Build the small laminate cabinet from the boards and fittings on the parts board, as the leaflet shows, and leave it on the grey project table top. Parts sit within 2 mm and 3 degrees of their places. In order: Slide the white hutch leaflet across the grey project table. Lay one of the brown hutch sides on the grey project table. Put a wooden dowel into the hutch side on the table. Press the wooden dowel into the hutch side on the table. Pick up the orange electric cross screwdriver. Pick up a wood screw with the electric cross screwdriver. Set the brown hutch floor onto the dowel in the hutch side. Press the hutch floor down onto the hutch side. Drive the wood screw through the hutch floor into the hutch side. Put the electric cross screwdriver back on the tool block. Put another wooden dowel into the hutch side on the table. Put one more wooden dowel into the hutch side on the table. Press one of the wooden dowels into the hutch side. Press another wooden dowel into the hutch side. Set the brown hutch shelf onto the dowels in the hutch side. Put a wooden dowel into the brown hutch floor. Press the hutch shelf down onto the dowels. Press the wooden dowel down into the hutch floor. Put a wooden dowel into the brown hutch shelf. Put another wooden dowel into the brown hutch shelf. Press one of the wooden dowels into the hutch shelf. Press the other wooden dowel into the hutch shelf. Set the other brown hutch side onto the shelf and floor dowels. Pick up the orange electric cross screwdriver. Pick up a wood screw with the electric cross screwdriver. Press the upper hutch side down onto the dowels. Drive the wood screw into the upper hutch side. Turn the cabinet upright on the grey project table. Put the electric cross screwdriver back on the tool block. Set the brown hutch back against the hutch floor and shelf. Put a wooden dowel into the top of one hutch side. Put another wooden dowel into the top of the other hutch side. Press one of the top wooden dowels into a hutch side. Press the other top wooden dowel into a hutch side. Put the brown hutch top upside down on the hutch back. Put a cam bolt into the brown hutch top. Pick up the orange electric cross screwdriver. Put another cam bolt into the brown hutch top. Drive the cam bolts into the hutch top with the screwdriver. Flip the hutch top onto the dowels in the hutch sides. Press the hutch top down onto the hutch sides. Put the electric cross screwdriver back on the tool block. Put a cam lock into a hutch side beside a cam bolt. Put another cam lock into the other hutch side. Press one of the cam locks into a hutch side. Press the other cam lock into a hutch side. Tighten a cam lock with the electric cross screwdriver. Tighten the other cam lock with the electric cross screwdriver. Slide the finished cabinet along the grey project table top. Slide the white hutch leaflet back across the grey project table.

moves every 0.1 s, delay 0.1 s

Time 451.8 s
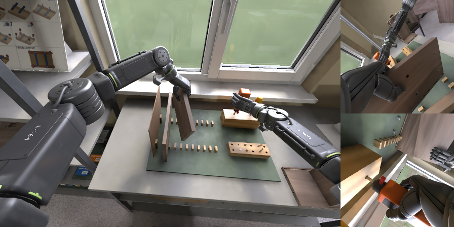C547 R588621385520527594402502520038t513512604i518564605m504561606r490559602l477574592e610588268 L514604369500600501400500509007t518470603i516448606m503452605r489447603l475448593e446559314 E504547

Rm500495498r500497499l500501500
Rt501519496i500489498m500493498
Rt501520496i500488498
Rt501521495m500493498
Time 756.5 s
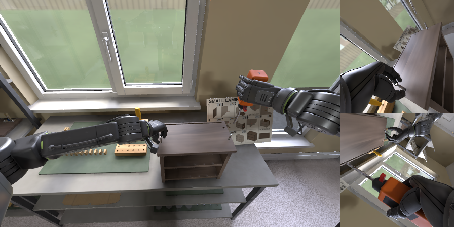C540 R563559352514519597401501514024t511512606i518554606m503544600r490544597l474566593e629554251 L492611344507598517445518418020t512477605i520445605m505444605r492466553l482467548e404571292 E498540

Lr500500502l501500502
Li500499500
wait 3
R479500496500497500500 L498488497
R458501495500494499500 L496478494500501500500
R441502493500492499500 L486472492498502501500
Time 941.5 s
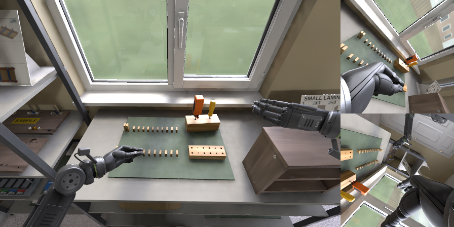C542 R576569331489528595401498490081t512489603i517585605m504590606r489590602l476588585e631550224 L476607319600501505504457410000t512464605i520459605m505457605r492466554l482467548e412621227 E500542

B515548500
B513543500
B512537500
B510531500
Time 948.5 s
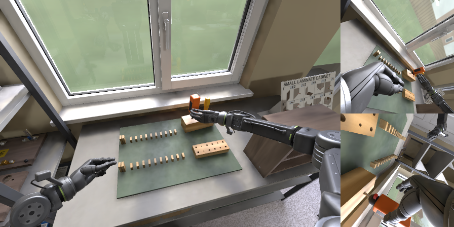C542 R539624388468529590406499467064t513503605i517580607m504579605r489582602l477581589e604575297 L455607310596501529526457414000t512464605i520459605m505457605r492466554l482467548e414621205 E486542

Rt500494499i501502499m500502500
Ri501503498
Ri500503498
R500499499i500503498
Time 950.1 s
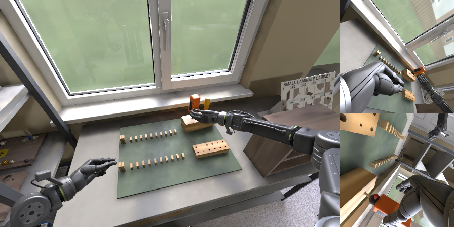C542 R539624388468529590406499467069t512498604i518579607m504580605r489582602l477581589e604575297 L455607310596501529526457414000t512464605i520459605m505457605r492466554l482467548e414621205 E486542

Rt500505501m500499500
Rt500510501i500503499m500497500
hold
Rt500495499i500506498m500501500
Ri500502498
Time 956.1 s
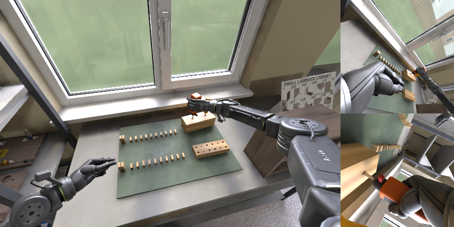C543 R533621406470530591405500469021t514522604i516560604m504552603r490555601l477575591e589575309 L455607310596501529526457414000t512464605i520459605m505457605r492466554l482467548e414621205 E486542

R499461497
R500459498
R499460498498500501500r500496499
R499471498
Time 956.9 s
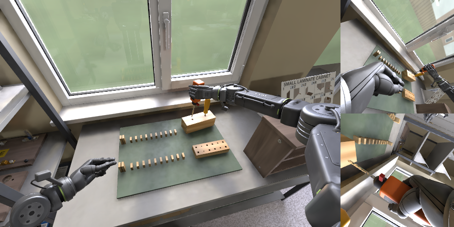C542 R533602405470531590405499469019t515523604i518559604m503551603r490552600l477569592e595563309 L455607310596501529526457414000t512464605i520459605m505457605r492466554l482467548e414621205 E486542

hold
Ri498473490m500492498l500499500
hold
R499498498
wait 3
Rt493517497i499489501m501484490r501483493l500488500
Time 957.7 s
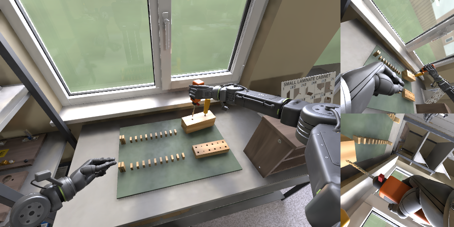C542 R533602405470531590405498469019t515523603i519559604m503551604r490553601l477568592e594563309 L455607310596501529526457414000t512464605i520459605m505457605r492466554l482467548e414621205 E486542

Rt492513500m501483489r502481489l500486500
Rt492515499r502484491l500491500
Rt495520498i499488499m500488493r503490494l501498500
Rt497522497i499486498m500488493l503499500
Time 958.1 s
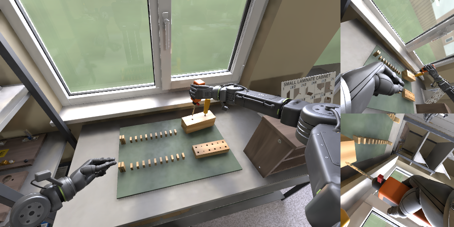C542 R533602405470531590405498469026t511514606i518559607m504546601r490545597l476559592e594563309 L455607310596501529526457414000t512464605i520459605m505457605r492466554l482467548e414621205 E486542

Rt498523497i499486498
Rt499524496
hold
hold
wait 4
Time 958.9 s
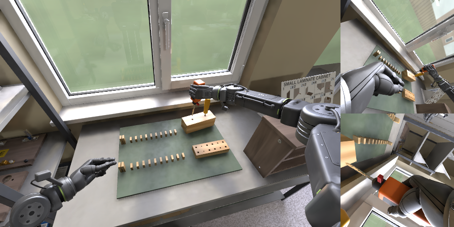C542 R533602405470531590405498469024t512517606i517561607m503546601r489546597l477559592e594563309 L455607310596501529526457414000t512464605i520459605m505457605r492466554l482467548e414621205 E486542

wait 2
R502479491
R504461484500500501500
R508451478498501505500
R511454477495502510500
R515460478492503515500
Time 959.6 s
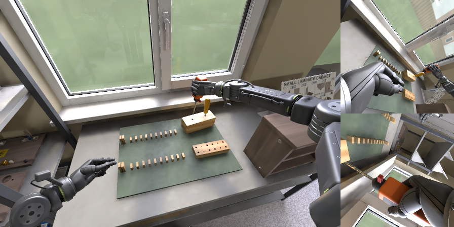C542 R534593402470531590405497470024t512517606i517561608m503546601r489546597l477559592e600558305 L455607310596501529526457414000t512464605i520459605m505457605r492466554l482467548e414621205 E486542

R517466480490503518500
R518469480490504519500
R518470480489504520500
R518470479489504520500
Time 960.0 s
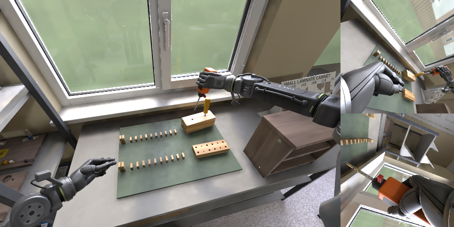C542 R540582395468534588406477475024t512517606i517561608m503546601r489546597l477559592e608555298 L455607310596501529526457414000t512464605i520459605m505457605r492466554l482467548e414621205 E486542

R518470480489504521500
R517470480490504521500
R517471481490504520500
R516473482491503518500
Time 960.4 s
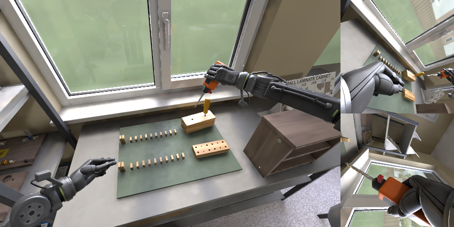C542 R545572389464537586413452484024t512517606i517561607m503546601r489546597l477559592e614555290 L455607310596501529526457414000t512464605i520459605m505457605r492466554l482467548e414621205 E486542

R514477484492503516500
R510482487494502512500
R507487491495502508500
R503491494497501505500
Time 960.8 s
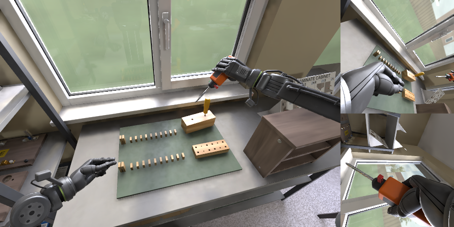C542 R550565384460538584424436493024t512517606i517561607m503546601r489546597l477559592e618555284 L455607310596501529526457414000t512464605i520459605m505457605r492466554l482467548e414621205 E486542

hold
R500497497
hold
hold
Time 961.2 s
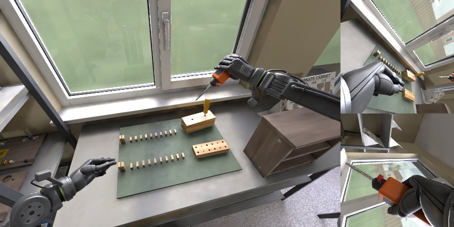C542 R552563383459538583427432495024t512517606i517561607m503546601r489546597l477559592e619555282 L455607310596501529526457414000t512464605i520459605m505457605r492466554l482467548e414621205 E486542

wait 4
R498499498
hold
hold
hold
Li499502499
Lt507496499i503490502m501497501
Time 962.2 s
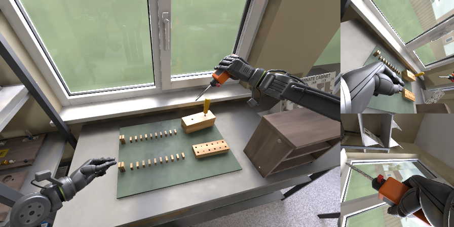C542 R551563382459538583427432495024t512517606i517561607m503546601r489546597l477559592e619555282 L455607310596501529526457414000t512464605i520459605m505457605r492466554l482467548e414621205 E486542

Lt527485493i507463502m502476506r500502511l500501504
Lt538473482i506440492m501449502r497483539l499497521
Lt533465470i501436478m499428484r493441543l491471538
Lt511463466i501452473m497444479r493415515l483435522
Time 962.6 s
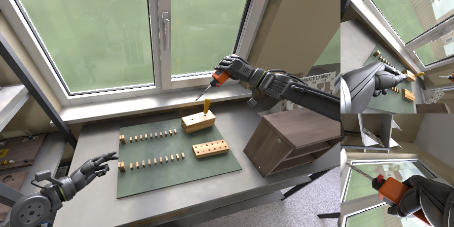C542 R551563382459538583427432495024t512517606i517561607m503546601r489546597l477559592e619555282 L455607310596501529526457414016t545446594i526415606m506419611r491461584l482468563e414621205 E486542

Lt498474475i497477483r497434490l486438502
Lt496488487i497492492m499492493l491463487
Lt499499498i494506506m499502501r501494495l499489492
Lt499510507i492529519m499534515r501516510l500503502
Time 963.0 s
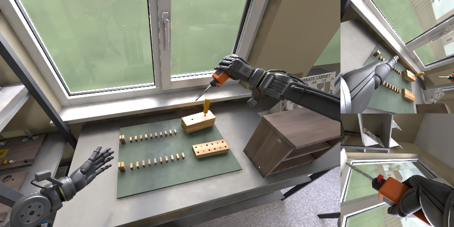C542 R551563382459538583427432495024t512517606i517561607m503546601r489546597l477559592e619555282 L455607310596501529526457414023t551415563i523383586m504376591r486383586l466401576e414621205 E486542

Lt491522512i492555521m500572503r503554513l504527512
Lt481532508i495563512m502577473r505577485l511558499
Lt472537497i499547501m502548458r505560458l513558474
Lr503527462l507535464
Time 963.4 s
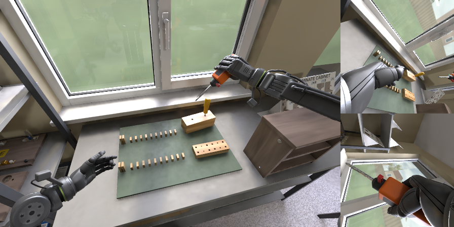C542 R551563382459538583427432495024t512517606i517561607m503546601r489546597l477559592e619555282 L455607310596501529526457414000t536441575i513444608m504457583r490454587l477447583e414621205 E486542

Lt488515496r501505483
Lt494504497m500501496r500501494
Lt497502498i500503499r500500496l501500497
B499497500
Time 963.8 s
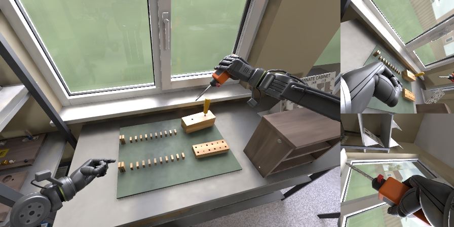C542 R551563382459538583427432495024t512517606i517561607m503546601r489546597l477559592e619555282 L455607310596501529526457414000t519462569i514458605m505463563r492467557l481468551e414621205 E486542

Lt499501499 B497491500
B495483500
B493476500
B490469500
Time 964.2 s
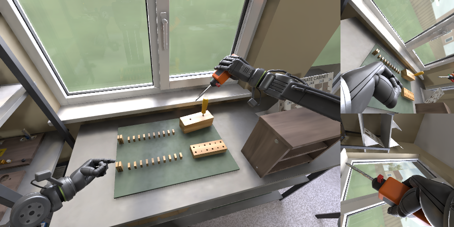C542 R552563382459538583427432495024t512517606i517561607m503546601r489546597l477559592e619555282 L455607310596500529526457414000t518463568i514460605m505464562r492466556l481468550e414621205 E486542

B488463499
B486457499
B485451500
B483446500
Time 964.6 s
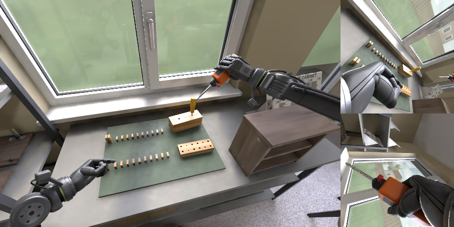C542 R551563382459538583427432495024t512517606i517561607m503546601r489546597l477559592e617555282 L455607310596501529526457414000t518463568i514460605m505464562r492466556l481468550e412621205 E486542

B482442499
B480438499
B479434500
B479432500
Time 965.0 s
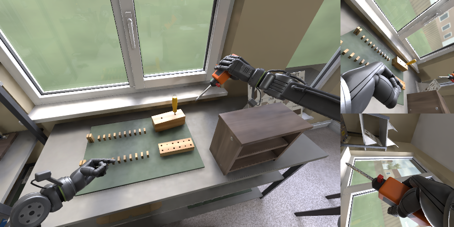C542 R551563382459538583427432495024t512517606i517561607m503546601r489546597l477559592e616555282 L455607310596501529526457414000t518463568i514460605m505464562r492466556l481468550e411621205 E486542

B478430499
B478430499
B478429499
B478430499
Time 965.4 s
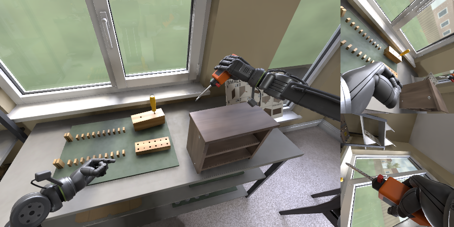C542 R551563382459538583427432495024t512517606i517561607m503546601r489546597l477559592e615555282 L455607310596501529526457414000t518463568i514460605m505464562r492466556l481468550e410621205 E486542

B478431499
B479434500
B480437500
B481441500
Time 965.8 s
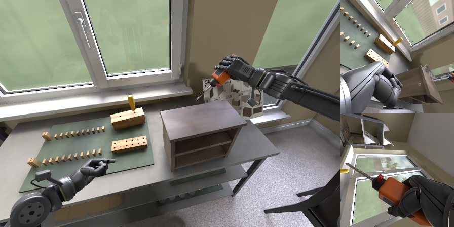C542 R551563382459538583427432495024t512517606i517561607m503546601r489546597l477559592e615555282 L454607310596501529526457414000t518463568i514460605m505464562r492466556l481468550e410621206 E486542

B483445499
B484449499
B486454499
B488461500
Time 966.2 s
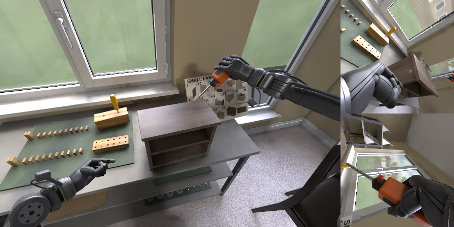C542 R551563382459538583427432495024t512517606i517561607m503546601r489546597l477559592e616555282 L454607310596501529526457414000t518463568i514460605m505464562r492466556l481468550e411621205 E486542

B490468500
B492474500
B494481500
B496489500
